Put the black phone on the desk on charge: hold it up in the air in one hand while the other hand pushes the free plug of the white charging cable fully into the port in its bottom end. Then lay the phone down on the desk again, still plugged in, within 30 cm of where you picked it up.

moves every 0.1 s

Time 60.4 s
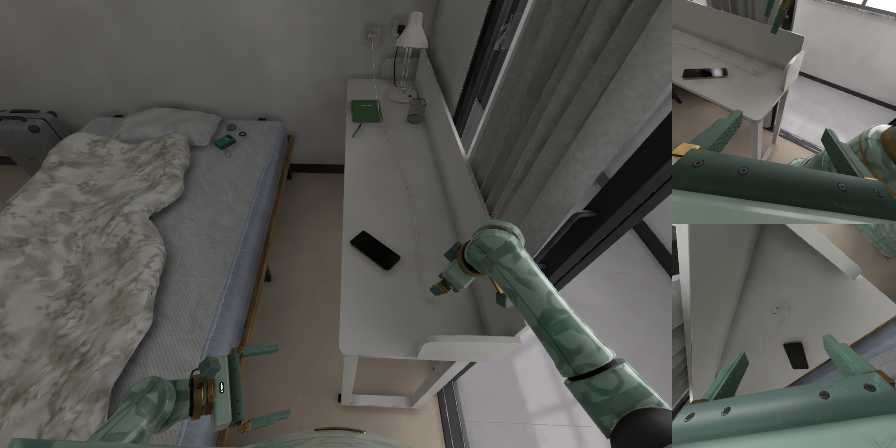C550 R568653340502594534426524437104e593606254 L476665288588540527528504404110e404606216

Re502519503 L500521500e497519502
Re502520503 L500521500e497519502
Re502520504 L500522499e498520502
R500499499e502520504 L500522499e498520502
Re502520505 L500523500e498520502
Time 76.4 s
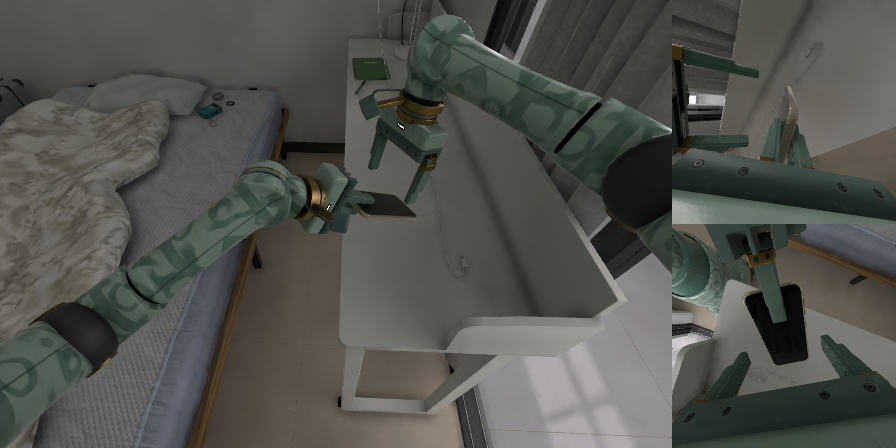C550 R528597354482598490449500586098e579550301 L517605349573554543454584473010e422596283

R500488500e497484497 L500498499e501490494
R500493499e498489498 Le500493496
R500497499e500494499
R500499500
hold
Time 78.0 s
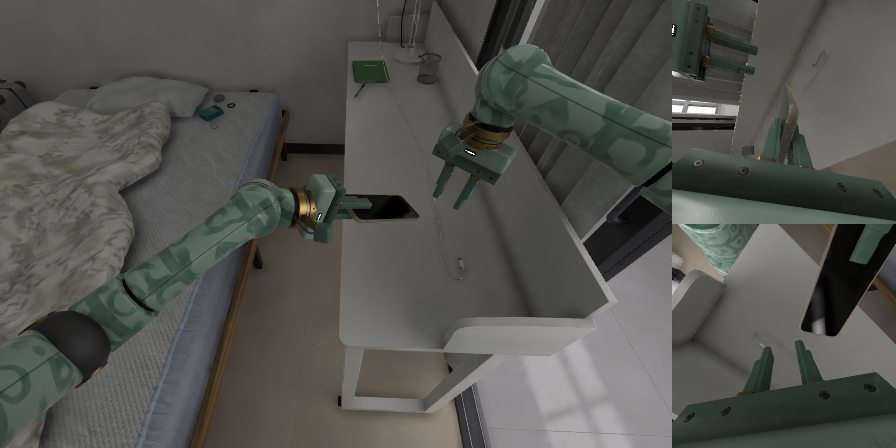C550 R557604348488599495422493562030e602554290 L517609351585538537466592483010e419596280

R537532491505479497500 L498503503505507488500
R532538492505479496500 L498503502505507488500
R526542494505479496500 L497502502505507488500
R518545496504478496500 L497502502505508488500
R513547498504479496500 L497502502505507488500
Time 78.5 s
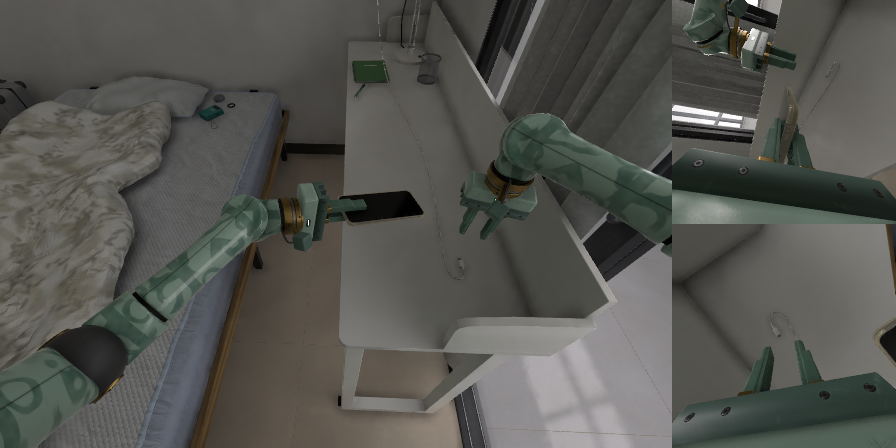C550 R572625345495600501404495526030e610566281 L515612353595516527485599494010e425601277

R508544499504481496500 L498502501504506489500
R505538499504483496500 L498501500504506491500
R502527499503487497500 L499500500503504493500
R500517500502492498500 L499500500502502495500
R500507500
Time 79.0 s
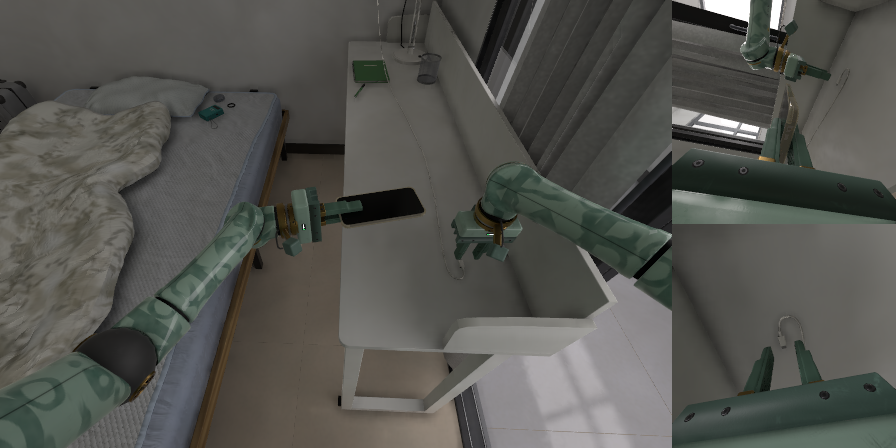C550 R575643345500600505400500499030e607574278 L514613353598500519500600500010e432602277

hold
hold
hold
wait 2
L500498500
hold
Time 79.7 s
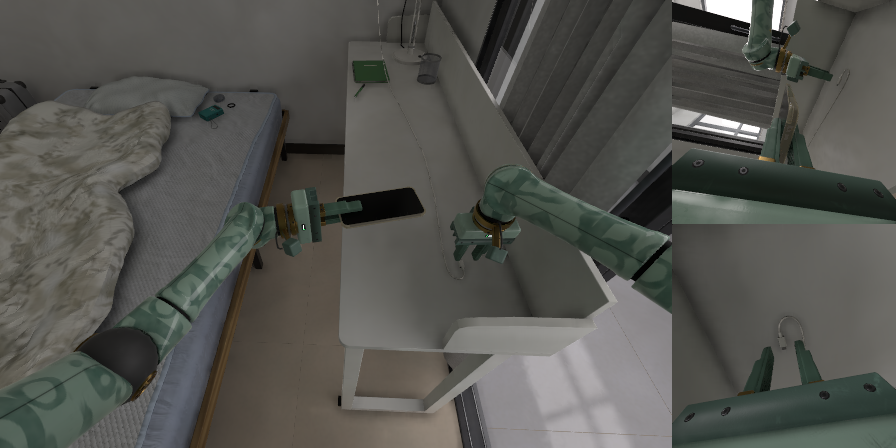C550 R575644345500600505400500499030e607575278 L514613353598500519500600500010e433602277

hold
hold
R501505500500500500497
R502510500500500500494
R501514500
R501515500
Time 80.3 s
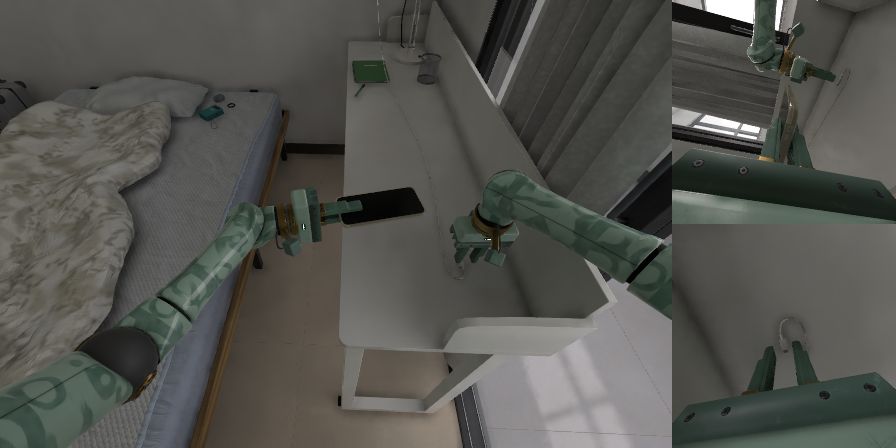C550 R576647345500600505400500499024e606576278 L514613353598500519500600500010e433602277

R501514500
R501511500
R500508500
R500506499
hold
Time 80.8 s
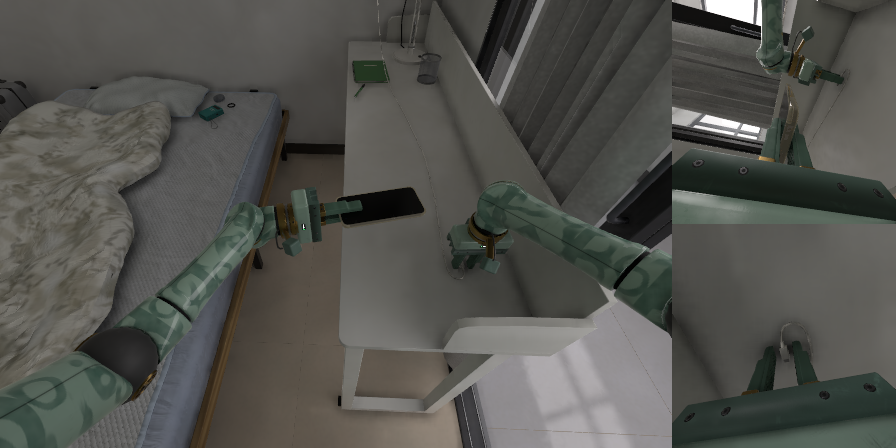C550 R576653345500600505400500499024e604579278 L514613353598500519500600500010e433602277

hold
hold
R500499500500500500476
hold
hold
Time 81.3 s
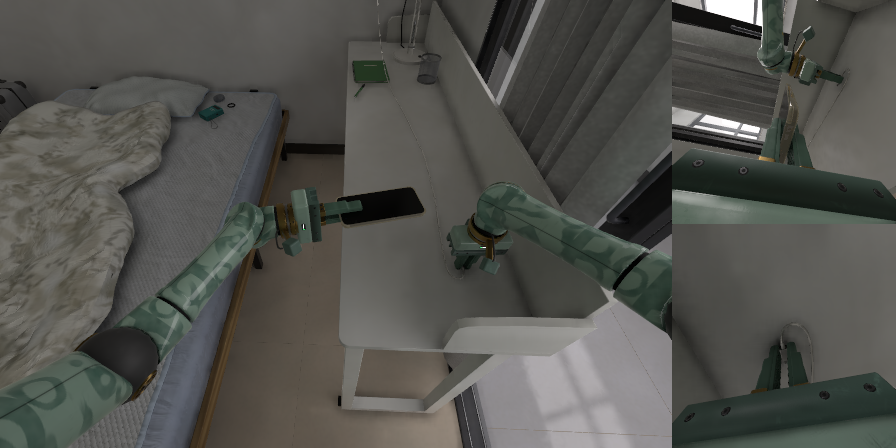C550 R576654345500600505400500499010e604579278 L514613353598500519500600500010e433602277

hold
hold
hold
R499495499
R499489499
R500479500500497500500
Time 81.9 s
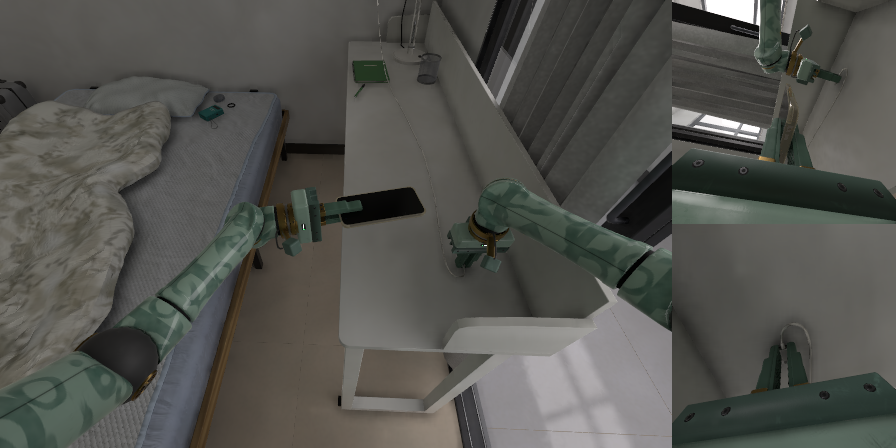C550 R576651345500600505400500498010e604578278 L514613353598500519500600500010e433602277

R500471501500493500500
R499463503500488500500
R498460504499482500500
R497460505499476500500
R497463507500472500500
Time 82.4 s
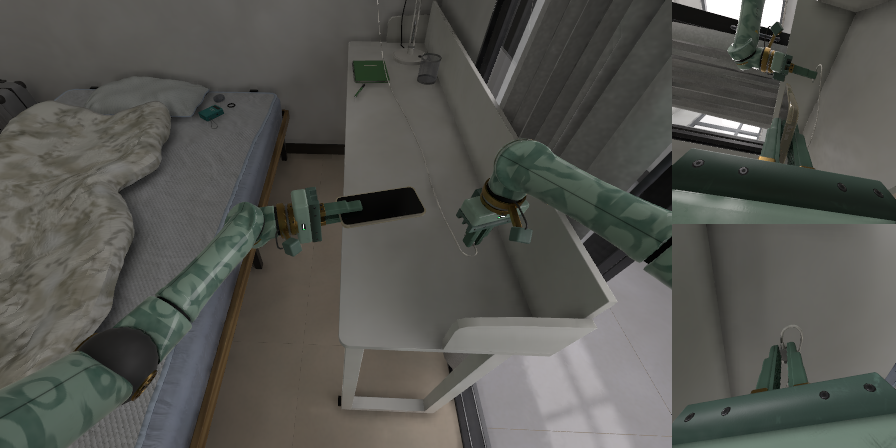C550 R575631347498600505406500467010e608570280 L514613353598500519500600500010e433602277

R495467508500469500500
R494470509500468500500
R492474510500469500500
R490477511500469500500
R488481511500469499500
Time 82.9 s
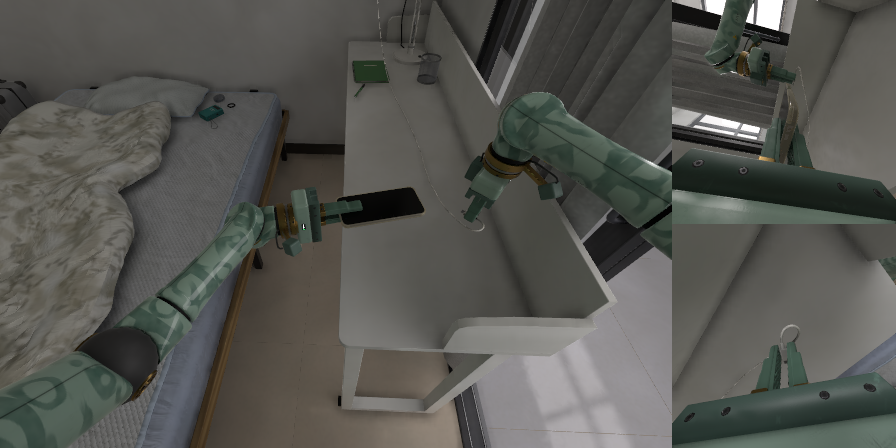C550 R571617353495600503439499420010e605564285 L514613353598500519500600500010e433602277

R488484510500469499500
R486487510501469500500
R484489510501468500500
R482491508500469500500
R480493507500471500500
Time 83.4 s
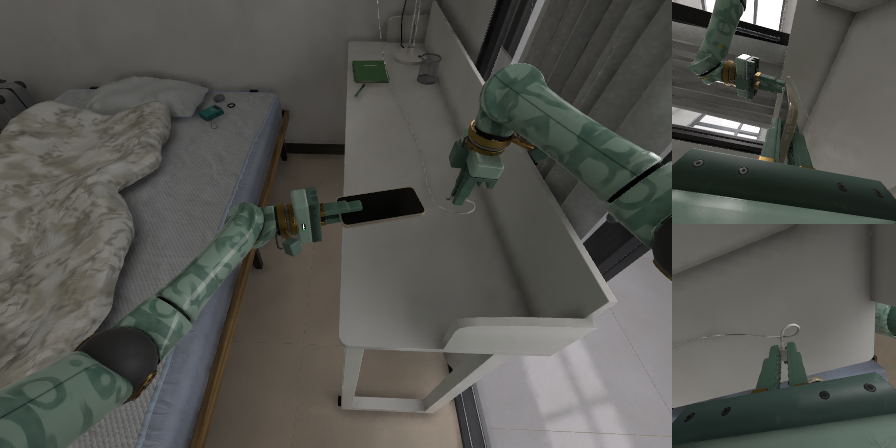C550 R563611358495600500493499400010e596562292 L514613353598500519500600500010e433602277

R479496505501475500500
R480496502501481499500
R484497500500488500500
R489498500500494500500
hold
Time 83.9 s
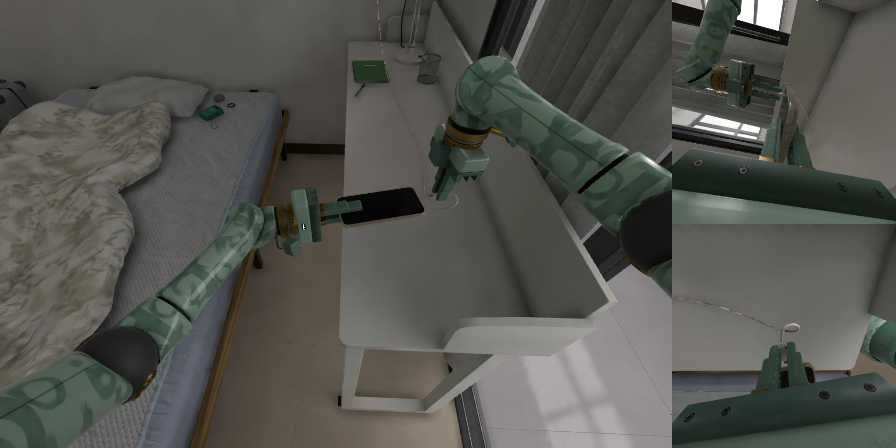C550 R554610360495600499518500402010e589561295 L514613353598500519500600500010e433602277

R498500499
hold
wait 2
R500500500
R499501500500499501500
R498502500
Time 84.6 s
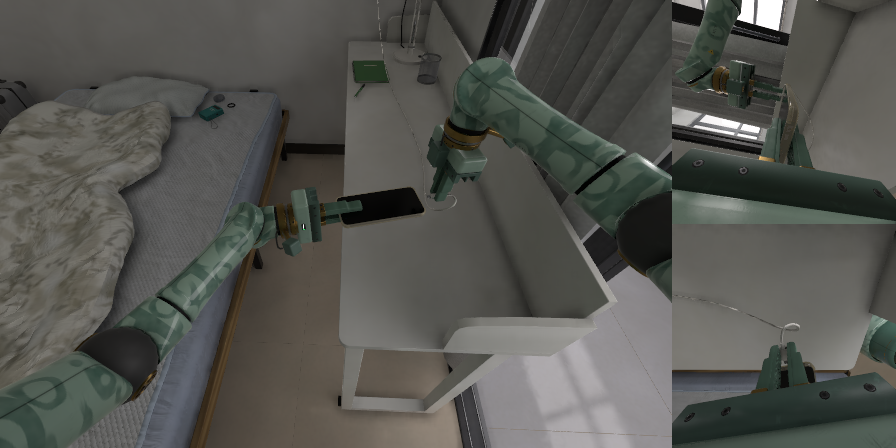C550 R554611360494600499519500402010e588562295 L514613353598500519500600500010e433602277

R498503500500499501500
R497504500
R497504500500499501500
R497502500
R497501500
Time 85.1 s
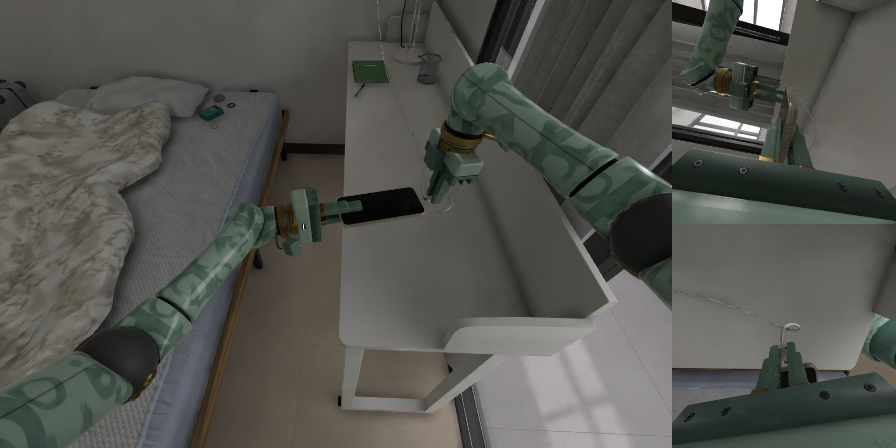C550 R552613360493600498520500402010e587563295 L514613353598500519500600500010e433602277

R496501499
R496500499
R497499499
R497499499
R497499498
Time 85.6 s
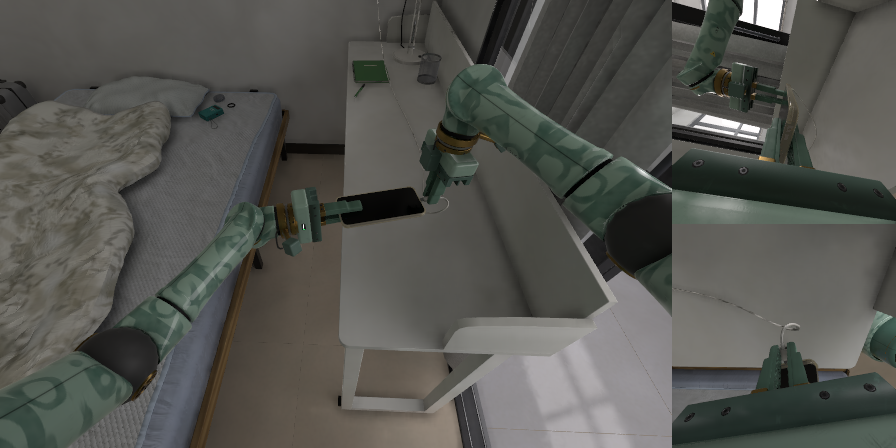C550 R551613360493600499520500402010e586563296 L514613354598500519500600500010e433602277

R497499498
R498500499501500501500 L501499500
R497500499502499502500 L502499500
R497499499 L503498500
R496499498501500501500 L504498500
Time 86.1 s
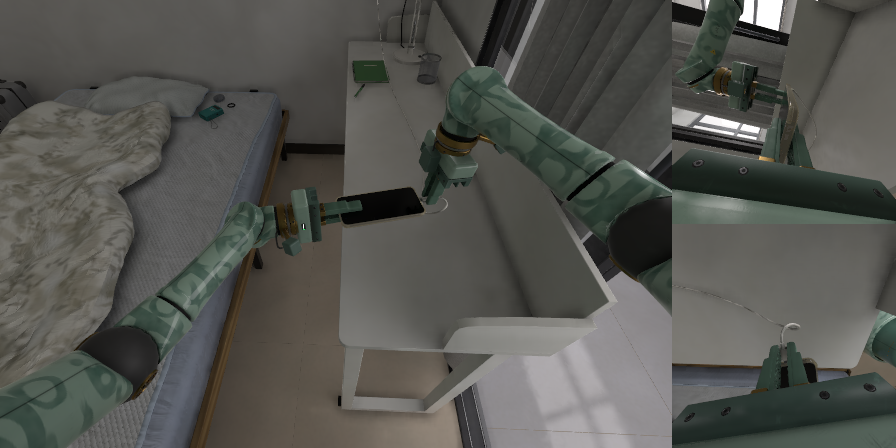C550 R550613360492600501521502402010e587564295 L514613354598500518500600500010e433602277

R494499498500500502500 L504498500
R493500498 L505499500
R492500497 L506498500
R490499497499499502500 L506498500
R490499497498499503500 L507498500
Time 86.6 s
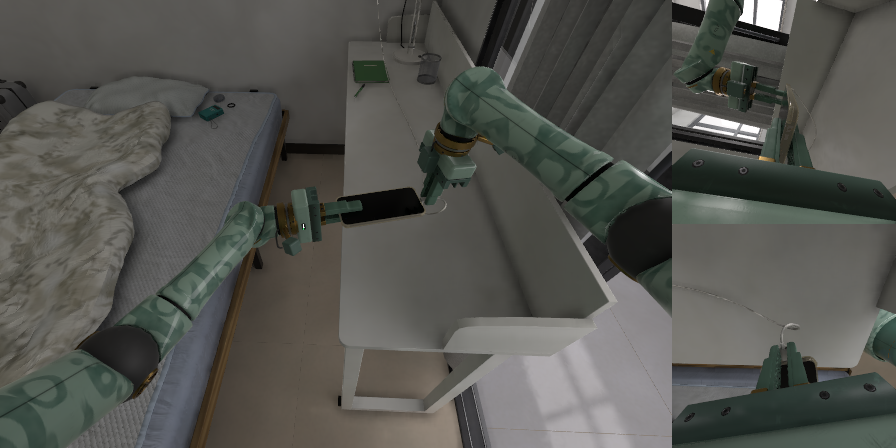C550 R549613360492600500520502402010e587564295 L514613354598500518500600500010e433602278

R490499497
hold
hold
hold
R493499498 L506498500
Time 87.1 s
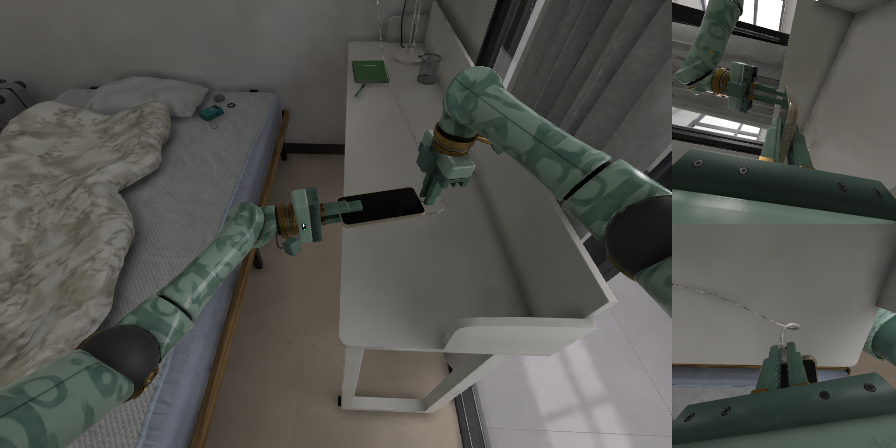C550 R549613359492600500520501402010e586564295 L514613354598500518500600500010e433602277

R494499498500499502500 L505498500
R497499498500500501500 L503498499
R499499499500500500500 L500498499
R501499499 L499498499
R502499500500500499500 L498499499
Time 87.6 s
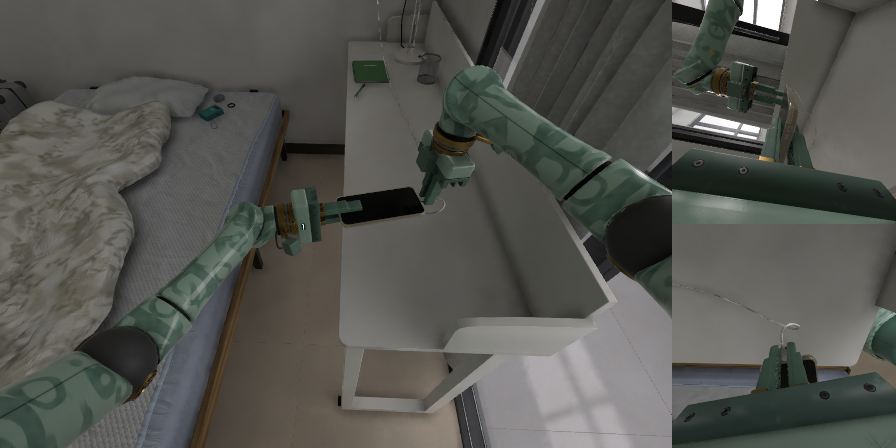C550 R549613359492600500520501402010e587564295 L514613353598500519500600500010e433602277

hold
hold
R503500500500500499540
R503500500500500499540
R501499499500500499540
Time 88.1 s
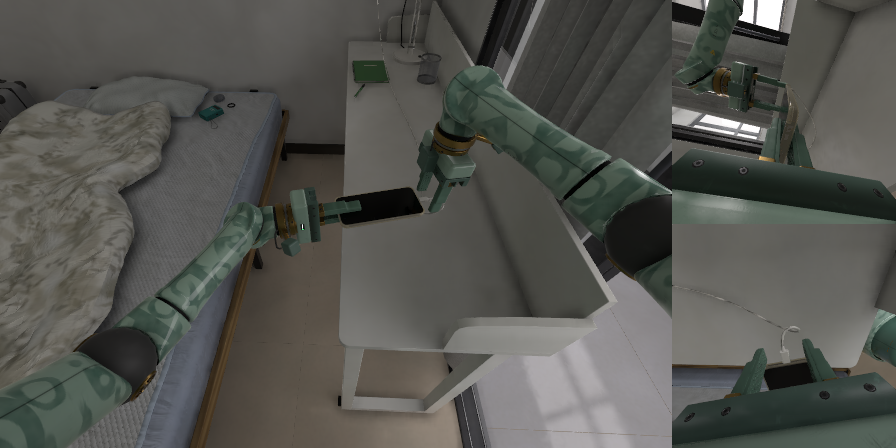C550 R549613360493600500520501402051e586563296 L514613353598500519500600500010e432602277

R500499499500500500540
R500499499500500500536
hold
hold
hold
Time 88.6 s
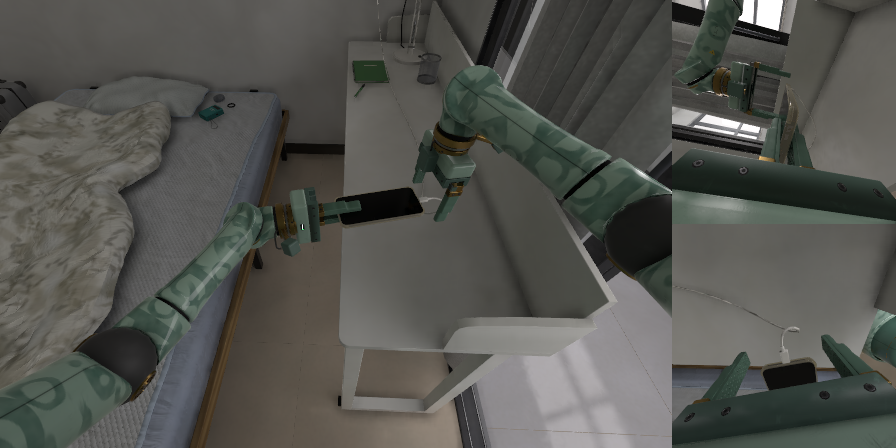C550 R550613359493600499521501402100e586563296 L514613353598500519500600500010e432602277

R496499499500500501500
R490499497500500503500
R481499495499500505500
R472499493498500507500
R467498492497500509500
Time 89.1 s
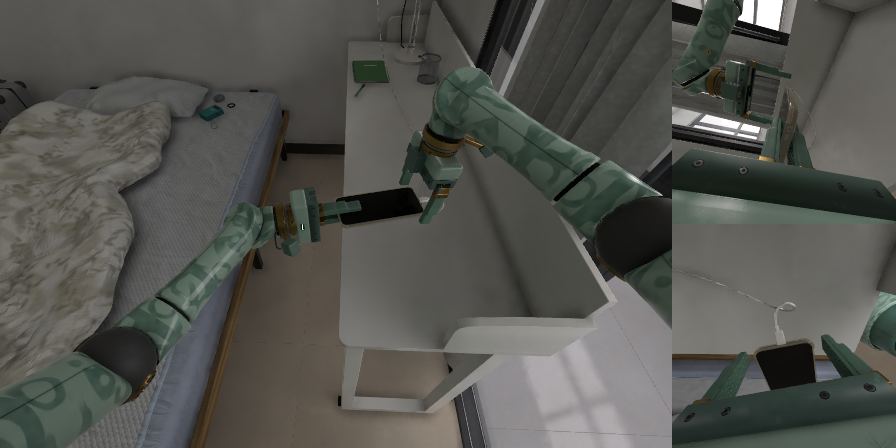C550 R540613357485599497520501402100e584564296 L514613353598500519500600500010e432602277

R466498492497500509500
R471498493498500508500
R477499494499500507500
R485499496499500505500
hold
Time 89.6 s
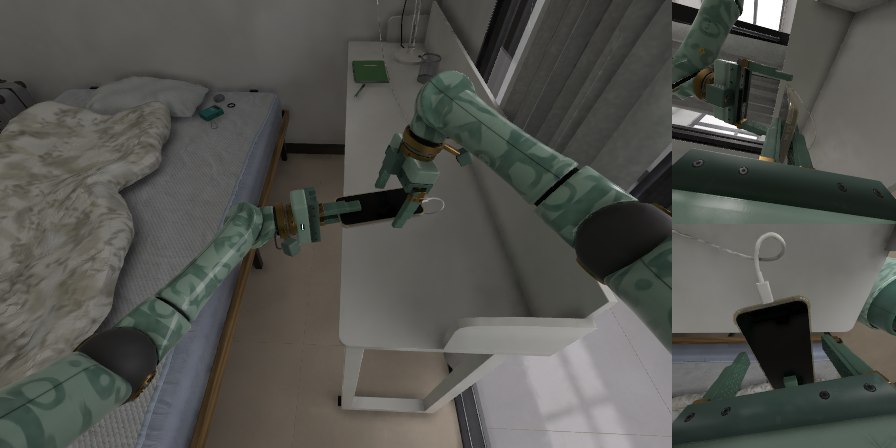C550 R528612355473596494520500402100e580567296 L514613353598500519500600500010e432602277

R499499499
hold
R500499499500500500460
R500499499500500500460
R500499499500500500460
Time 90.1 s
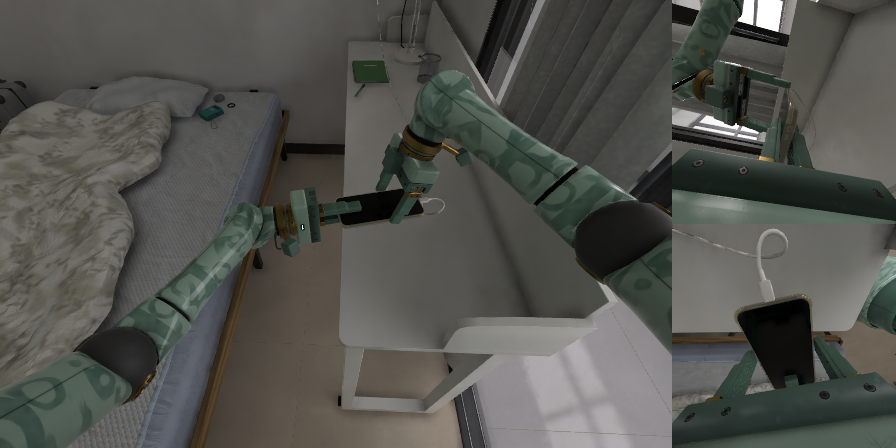C550 R528612355473596494520500402080e580566296 L514613353598500518500600500010e432602277

R500500499500500500490
R500500499500500500490
R500499499500500500490
R500499499 L500498500
hold
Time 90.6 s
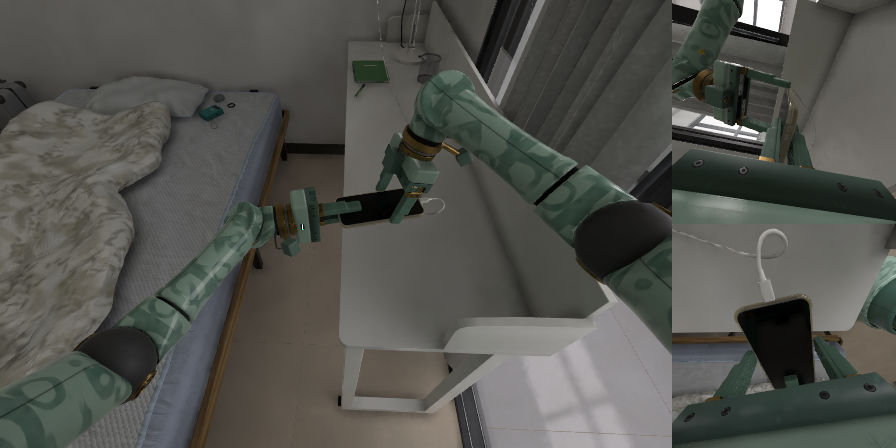C550 R528612355473596494520500402080e580566296 L514613353598500518500600500010e432602277

hold
hold
hold
L500499500500500500532
hold
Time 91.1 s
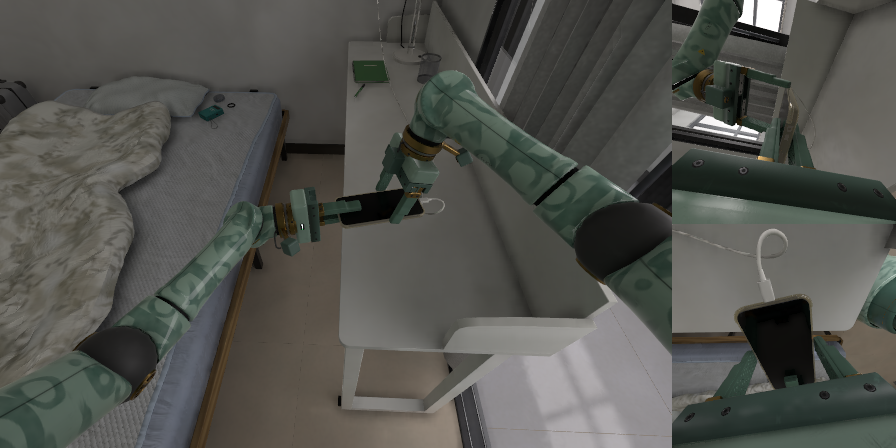C550 R528612355473596494520500402080e580566296 L514612353598500518500600500028e432602277

L500499500
hold
L497499499
L491499498
R504499501 L480500496
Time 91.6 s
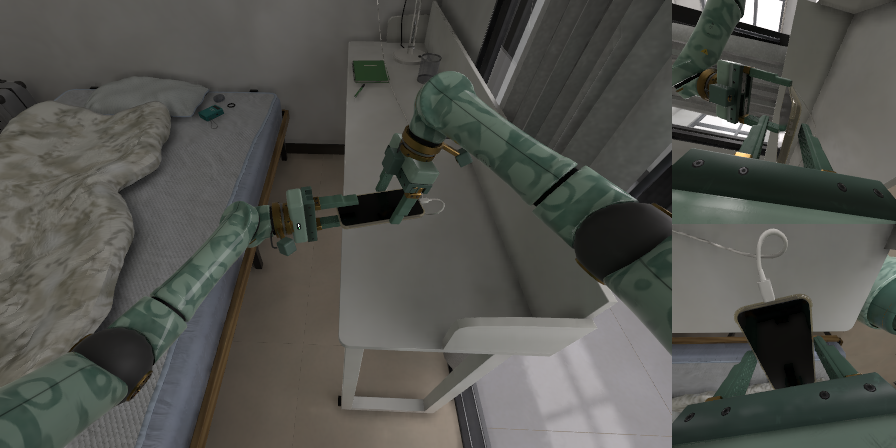C550 R528613355473596494520500402080e580567296 L511612353598500518500600500042e431602277

R511499502500501500500 L469500495
R519500504500503500500 L458500496
R526500506500507500500 L450500497
R530501507500511500500 L448500499
R529502507500515500500 L453499503
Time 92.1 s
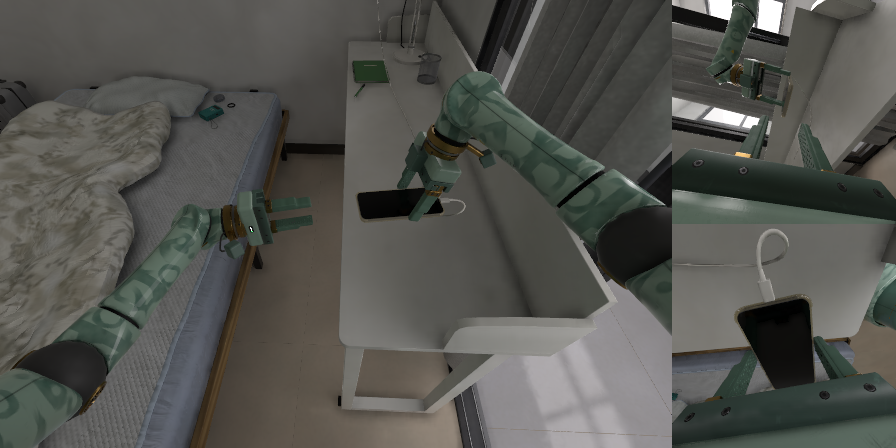C550 R540613358473596498507500400080e586567295 L487613352598500518500600500042e418602273

R526502506500518500500 L463499505
R522502505500519500500 L474499505
R518502503500519500500 L485499503e500499501
R516502502500520500500
R516502503501520501500 L499500499
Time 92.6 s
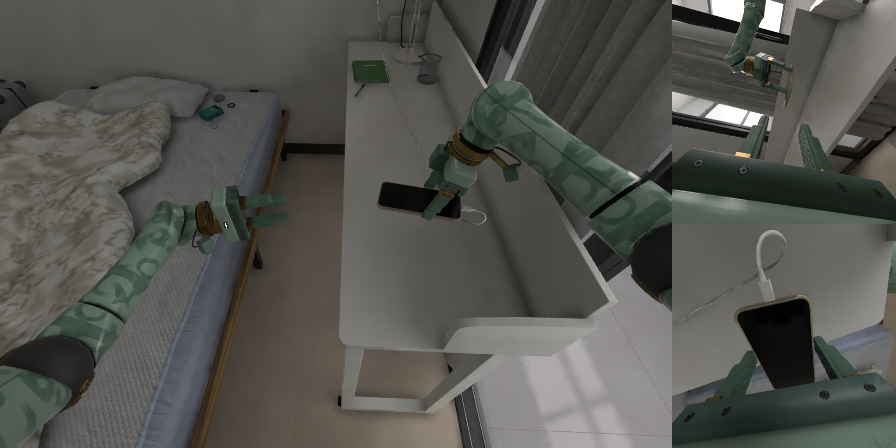C550 R551615360474596507472500404080e594568291 L477612354598500518500600500042e415600273

R516502503501519500500
R515503503500519500500
R514504503500519500500
R514504503500519500500
R515504503500520500500
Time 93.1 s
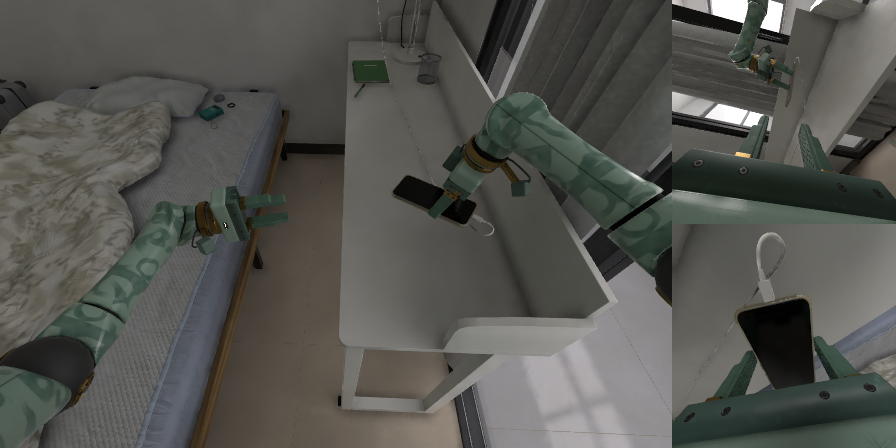C550 R559618362479596517439500420080e599569287 L477612354598500518500600500042e415600273

R514504503500520501500
R514505504500519500500
R514505504500519500500
R513506504500519500500
R513506504501519500500
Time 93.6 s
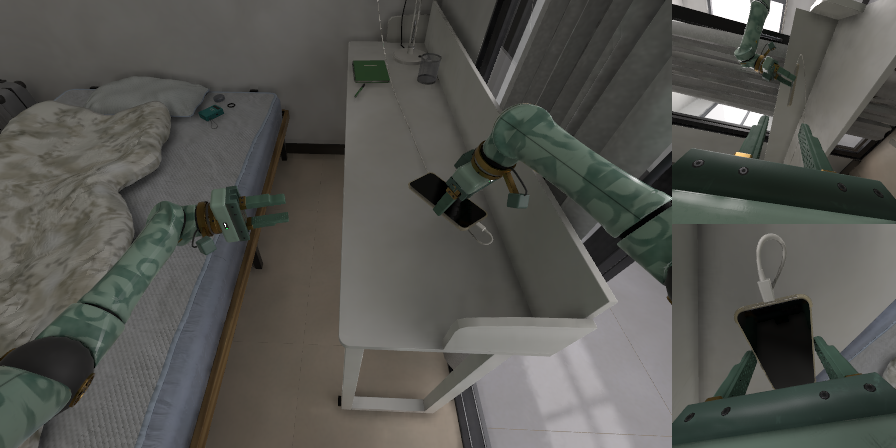C550 R566621365486596523415500447080e602570285 L477612354598500518500600500042e415600273

R513506504501519500500
R512506504500520500500
R512507504500520500500
R511508504501519500500
R510509504501519500500
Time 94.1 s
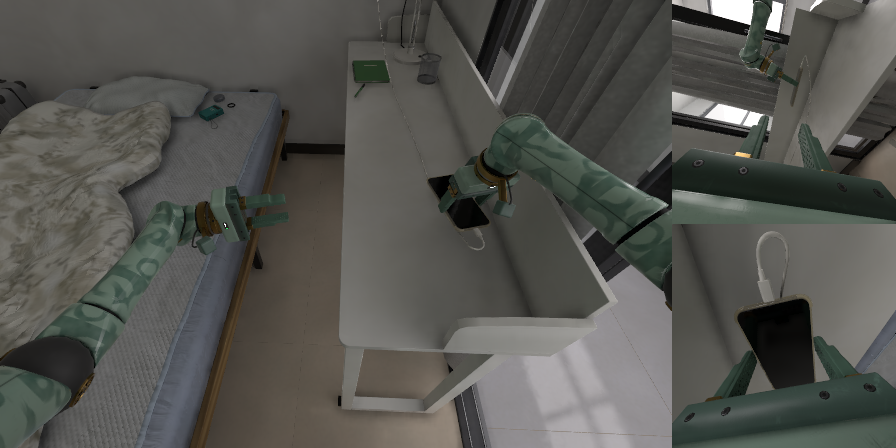C550 R573626367495596527402501481080e602571285 L477612354598500518500600500042e415600273

R510510504500519500500
R510511504500519500500
R512514505500519500500
R513519506501518500500
R513525506501516500500
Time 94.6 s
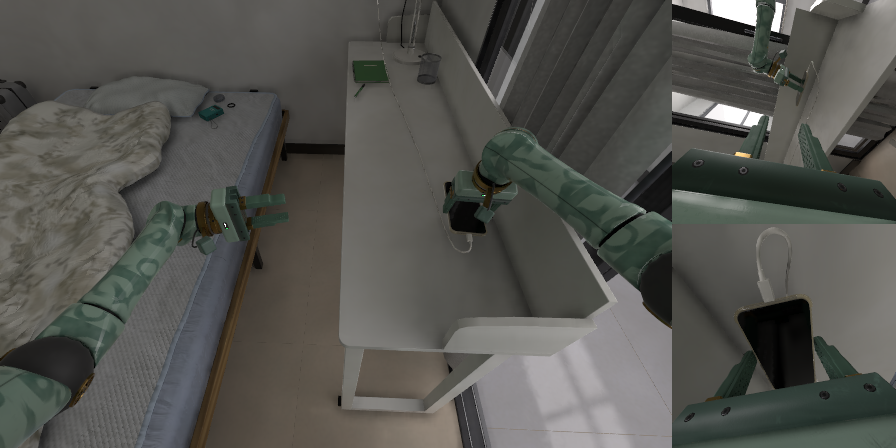C550 R579635370505596527401500516080e597573286 L477612354598500518500600500042e415600273

R513531506501513500500
R511533505500509500500
R509531503
R505524502501501500500
R503516501
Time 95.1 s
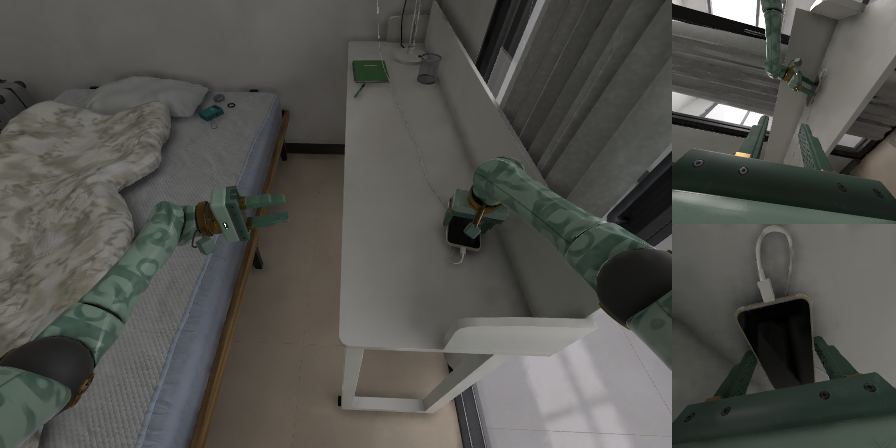C550 R584651372508596526404500527080e588577288 L477612354598500518500600500042e415600273

R501509500
R500505500
hold
hold
hold
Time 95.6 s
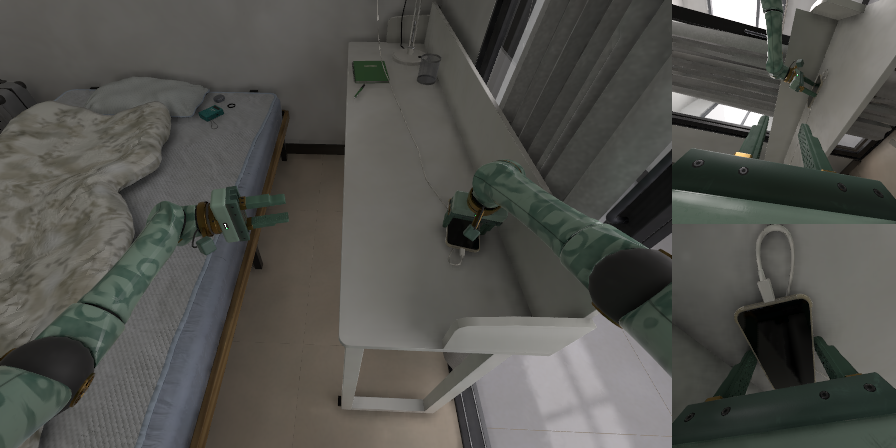C550 R584652373507596527404500527080e587577289 L477612354598500518500600500042e415600274

hold
hold
R500505499
L501500501
hold
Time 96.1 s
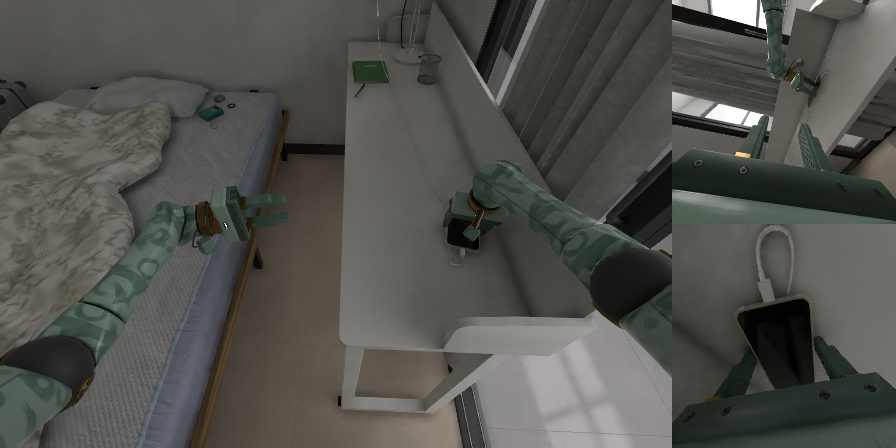C550 R584652373507596527404500527080e587577289 L477612354598500518500600500042e415600274

hold
hold
R498500498500501499500
R496496496500502499500
R493489493500506500500 L500500500
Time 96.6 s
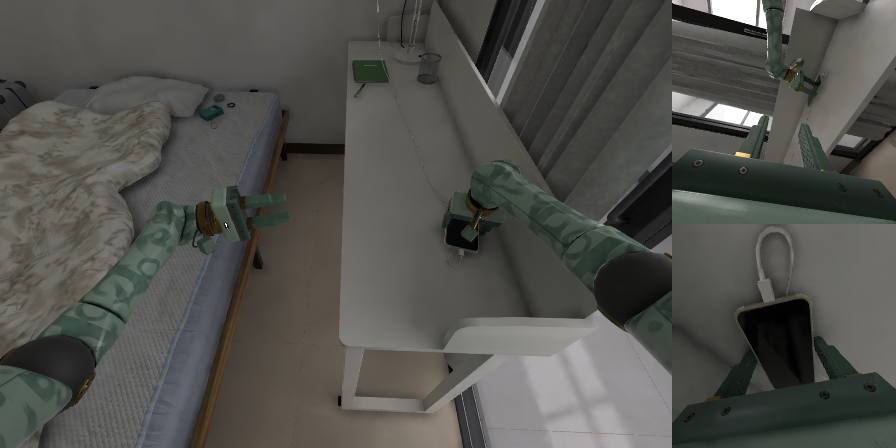C550 R583651371509596527405500530080e588578288 L477613354598500518500600500042e415600273

R492482489500510500500
R490481485500515500500
R489484484500520500500e510498496
R488487483500523501500
R489490482500524501500
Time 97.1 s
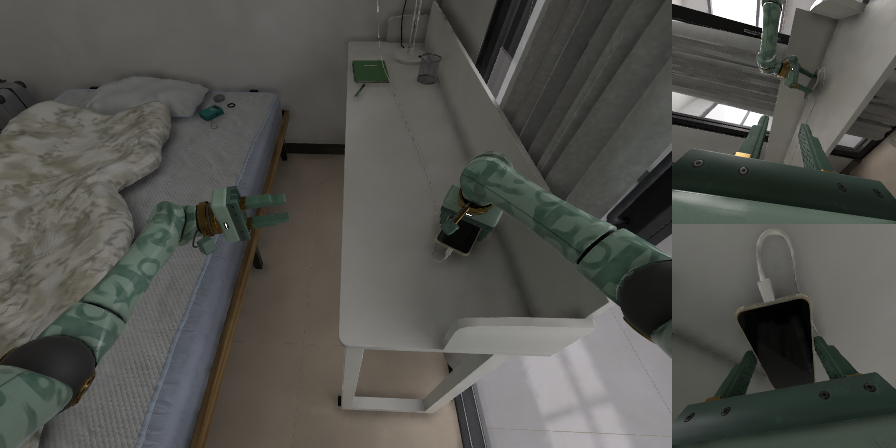C550 R577643363517596522420500560080e594578285 L477613354598500518500600500042e415600274

R488494481500524500500
R489497480499523500500
R489499479499523500500
R490501479500524500500
R491503480500524500500
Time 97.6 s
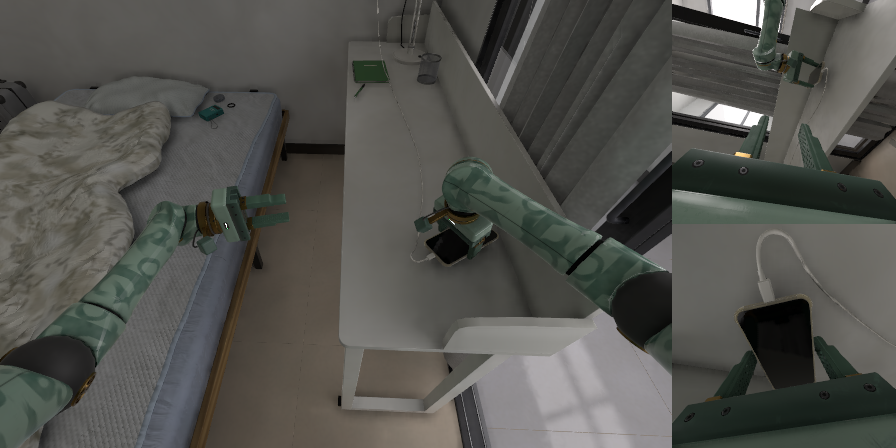C550 R572643353525596513453500588080e593581283 L477613354598500518500600500042e415600274

R492505479500523500500
R494508479500521500500
R495512478500519500500
R497514481500514500500
R498514485500508500500
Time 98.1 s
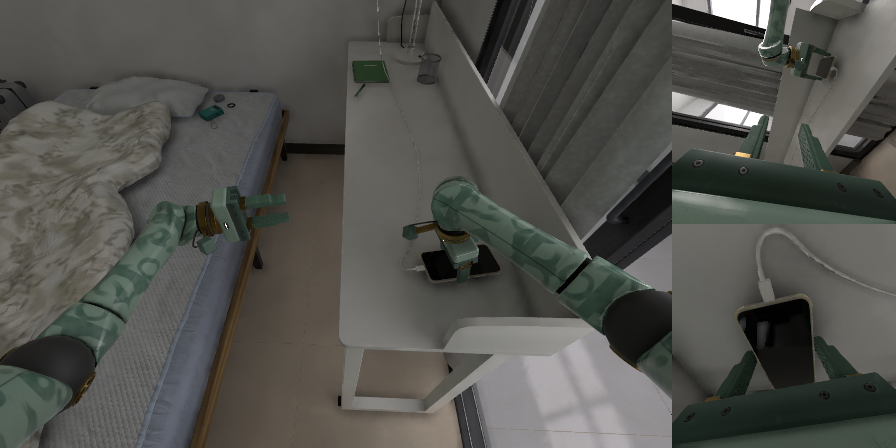C550 R569649343528596504485500599080e592586280 L477613354598500518500600500042e415600274

R499511491500504500500
R500508495
R500505498
hold
hold
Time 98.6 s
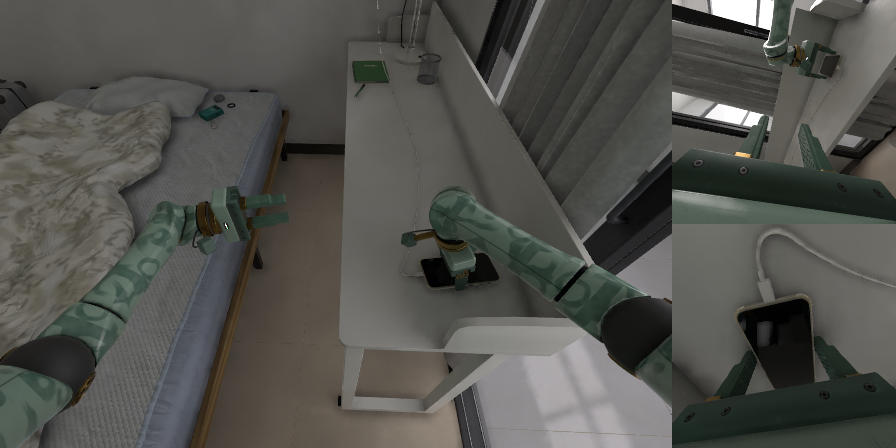C550 R569652341528596503487501599080e592588279 L477613354598500518500600500042e415600274

R500501500500500501522
hold
hold
hold
hold
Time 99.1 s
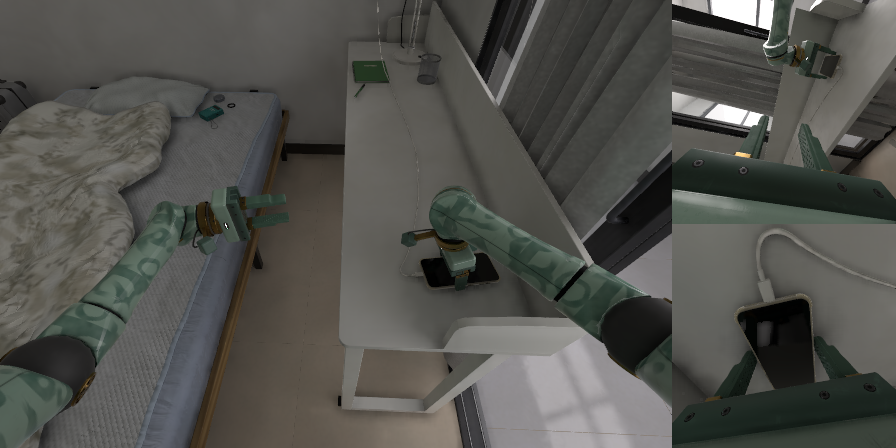C550 R569652341528596503487501599081e592588279 L477613354598500518500600500042e415600274

hold
hold
R500499499
R499498499
R498494499
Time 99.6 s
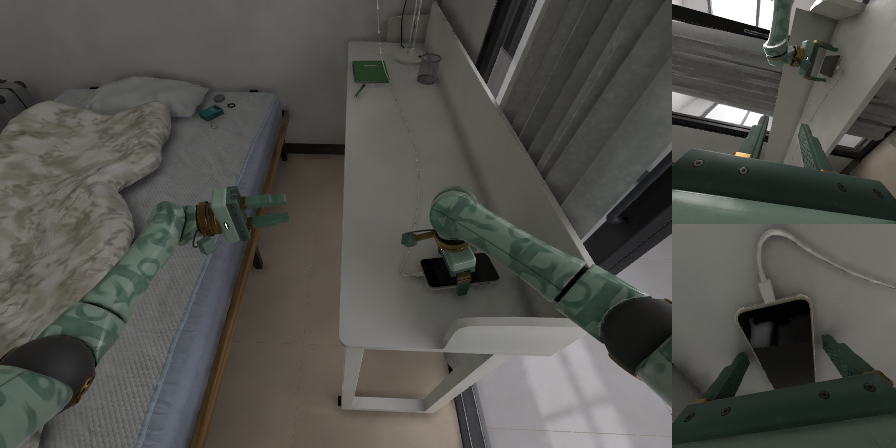C550 R569652341527596503487501599102e592588279 L477613354598500518500600500042e415600274

R497489499501499501500
R495479499503499502500e511493499
R493471497505499503500e516491498
R491465494507498506500
R491464491509497508500
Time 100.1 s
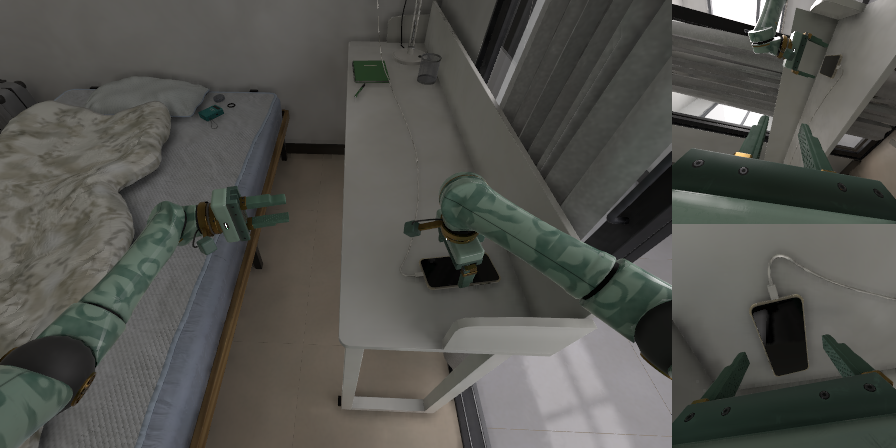C550 R565639339521597513484490598102e599585277 L477613354598500518500600500042e415600274

R493465487510496509500
R495469484511496510500
R497474484511497510500
R498479485509497508500
R499484488506498506500
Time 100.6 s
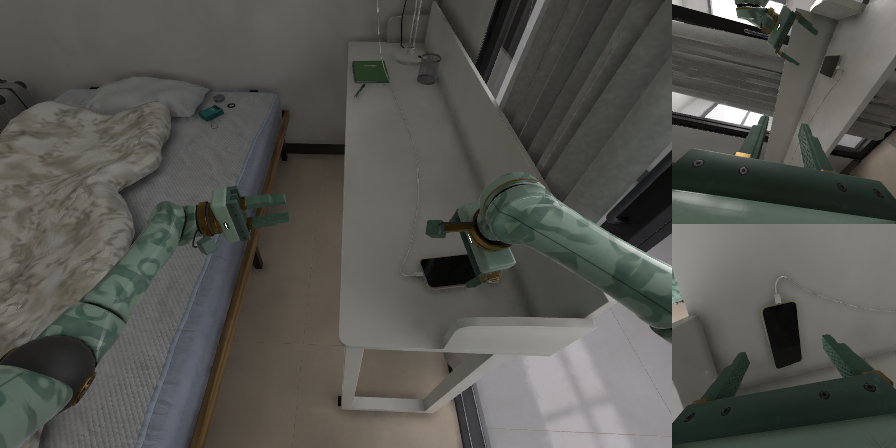C550 R563624332504595532481469593102e613582267 L477613354598500518500600500042e415600274

R500490492504499504500
R500495496
R500498498
hold
hold
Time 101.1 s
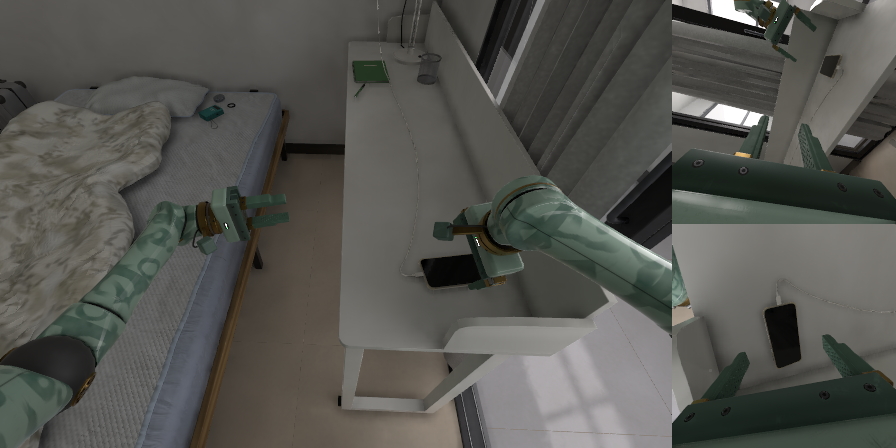C550 R563622330502594534482467593102e616581264 L477613354598500518500600500042e415600274

hold
hold
R500500500
hold
hold
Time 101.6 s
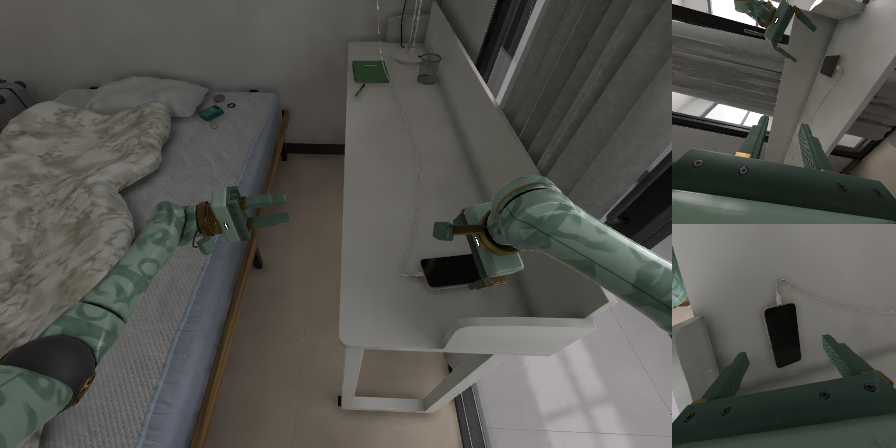C550 R563622330502594534482467593102e616581264 L477613354598500518500600500042e415600274

R500500500
hold
hold
hold
hold
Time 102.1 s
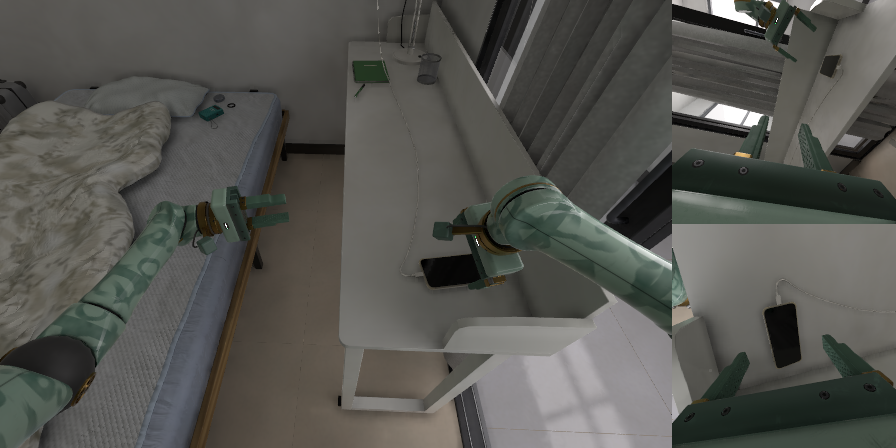C550 R563623330502594534482467593102e615581264 L477613354598500518500600500042e415600274

hold
hold
hold
hold
hold
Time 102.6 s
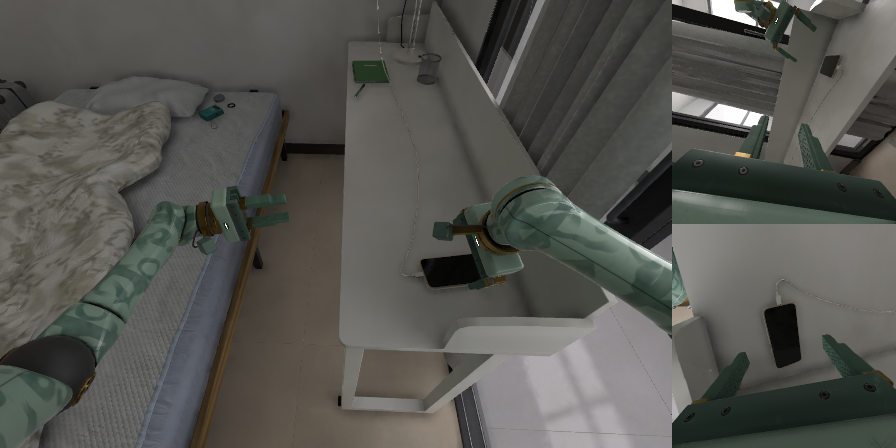C550 R563623330502594534482467593102e615581264 L477613354598500518500600500042e415600274

hold
hold
hold
hold
hold
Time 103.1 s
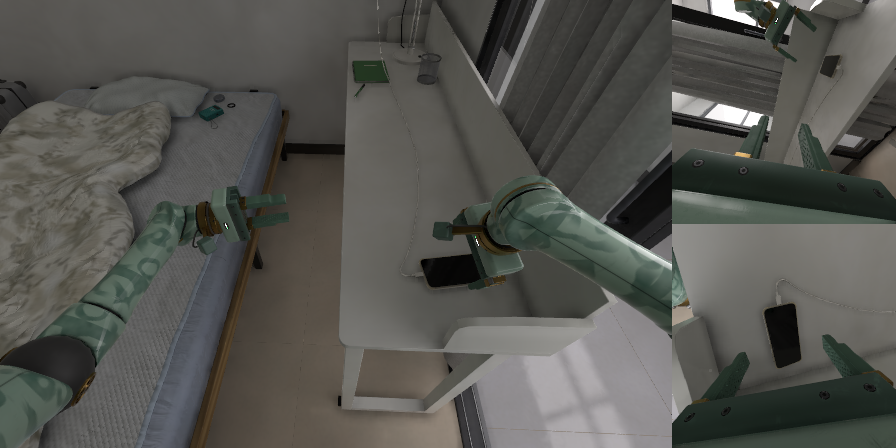C550 R563623330502594534482467593102e615581264 L477613354598500518500600500042e415600274

done
